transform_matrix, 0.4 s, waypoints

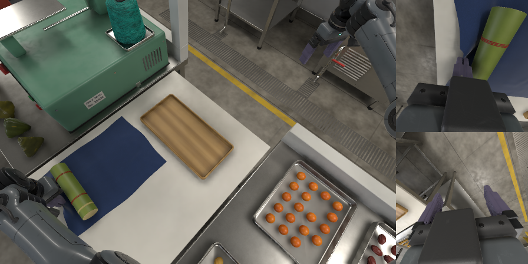R 537 -395 192, 0 0 -100, 0 -100 0, 94. L 391 562 33, 0 0 -100, 41 -91 0, 2. Base. Camera 163 220 714, 40 -19 -90, -36 -93 4
right matrix: 1.000 0.000 0.000 0.537 0.000 -1.000 0.000 -0.395 0.000 0.000 -1.000 0.192; gripper: 0.094
left matrix: 0.910 0.414 0.005 0.391 0.414 -0.910 -0.002 0.562 0.004 0.003 -1.000 0.033; gripper: 0.002
base: 0.000 0.000 0.000

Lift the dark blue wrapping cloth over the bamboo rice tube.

left matrix: 0.911 0.413 -0.003 0.409 0.413 -0.911 -0.004 0.522 -0.005 0.002 -1.000 0.068; gripper: 0.000
base: 0.000 0.001 0.001
